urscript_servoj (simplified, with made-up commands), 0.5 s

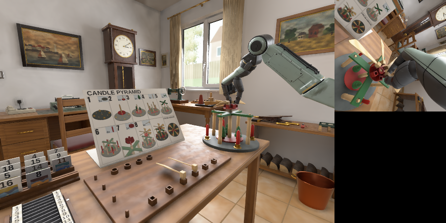R joints -30 2 132 -21 -98 -6, 491 150 205, 10 -30 -95, 94 33 -1, 3, tips 20 41 149, 21 71 151, 8 54 76, -13 52 67. Torso joints 670. Camera -105 724 273, 92 -35 -16, -35 -94 -1
servoj([-0.5223, 0.0308, 2.3125, -0.3679, -1.7173, -0.0975])
rq_move(249)
set_thumb([0.020, 0.041, 0.149])
set_index([0.021, 0.071, 0.151])
set_middle([0.008, 0.054, 0.076])
set_ring([-0.013, 0.052, 0.067])
set_torso([0.670])

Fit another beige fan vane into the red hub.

servoj([-0.5224, 0.0309, 2.3114, -0.3682, -1.7171, -0.0976])
rq_move(240)
set_thumb([0.021, 0.039, 0.149])
set_index([0.020, 0.075, 0.151])
set_middle([0.008, 0.054, 0.077])
set_ring([-0.013, 0.051, 0.068])
